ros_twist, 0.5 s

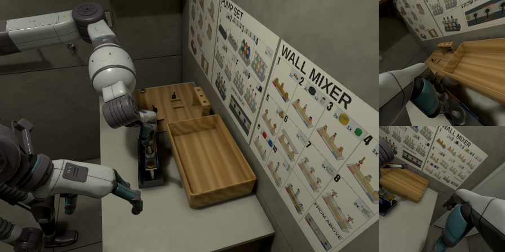R 614 -354 1210, 1 0 -100, 100 0 1, 119, tips 21 -14 152, 30 130 154, 6 130 154. L 696 10 1035, -2 -1 -100, -35 -93 2, 14, tips 22 -35 153, 23 -84 155, 9 -55 81. Camera 765 -637 1711, 10 72 -69, 99 -11 2

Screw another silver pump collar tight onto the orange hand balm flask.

right_twist: {linear: {x: 0.000, y: 0.000, z: 0.000}, angular: {x: 0.00, y: 0.00, z: 0.00}}
right_gripper: {position: 0.119}
right_thumb: {thumb_x: 0.000, thumb_y: 0.000, thumb_z: 0.000}
right_index: {index_x: 0.000, index_y: 0.000, index_z: 0.000}
right_middle: {middle_x: 0.000, middle_y: 0.000, middle_z: 0.000}
left_twist: {linear: {x: 0.001, y: 0.001, z: 0.002}, angular: {x: -0.03, y: -0.01, z: -2.00}}
left_gripper: {position: 0.000}
left_thumb: {thumb_x: 0.000, thumb_y: -0.010, thumb_z: -0.002}
left_index: {index_x: 0.002, index_y: 0.009, index_z: -0.002}
left_middle: {middle_x: 0.000, middle_y: -0.001, middle_z: -0.005}
